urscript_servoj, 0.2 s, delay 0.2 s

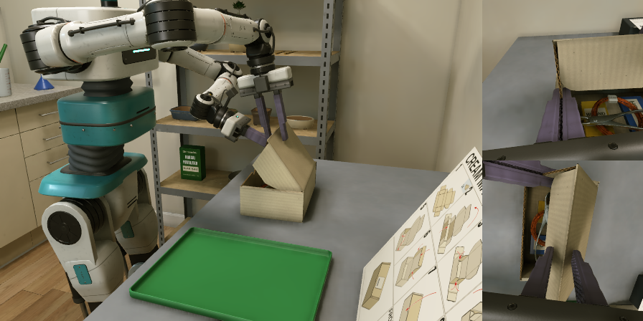R joints 99 15 -98 89 86 -83 -9, 513 -30 182, 22 -2 -97, 97 -11 22, 30. L joints 62 34 -102 124 -9 -88 102, 508 91 112, 90 -5 -44, -3 -100 6, 2. Torso joints 404. Base. Camera 626 -1027 454, -19 93 -32, 98 20 -1
servoj([1.7348, 0.2691, -1.7020, 1.5617, 1.5083, -1.4447, -0.1586]) # right
rq_move(196) # right
servoj([1.0903, 0.5967, -1.7794, 2.1632, -0.1533, -1.5305, 1.7844]) # left
rq_move(251) # left
set_torso([0.404])
set_base([0.000, 0.000, 0.0000])

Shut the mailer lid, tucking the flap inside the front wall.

servoj([1.7270, 0.2724, -1.7084, 1.5597, 1.5015, -1.4372, -0.1550]) # right
rq_move(199) # right
servoj([1.0900, 0.6061, -1.7789, 2.1699, -0.1588, -1.5155, 1.7911]) # left
rq_move(211) # left
